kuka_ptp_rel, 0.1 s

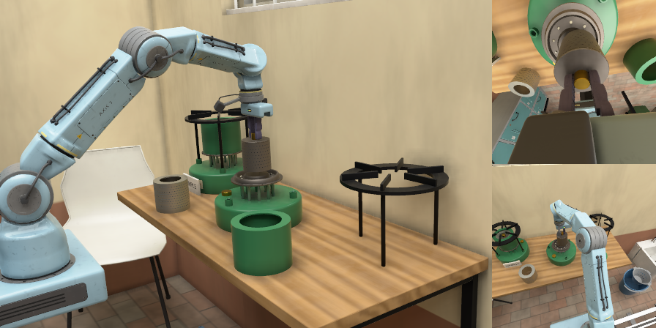R joints 8 43 25 66 -43 89 -11, 673 47 253, 0 0 -100, 0 -100 0, 21. Torso joints 471. Base. Camera -81 -1221 533, 48 84 -24, 86 -51 -7

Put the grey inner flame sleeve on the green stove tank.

PTP_REL {A1 -0.31, A2 0.14, A3 -0.05, A4 -0.35, A5 -0.07, A6 0.22, A7 0.08}
GRIP(0.0)
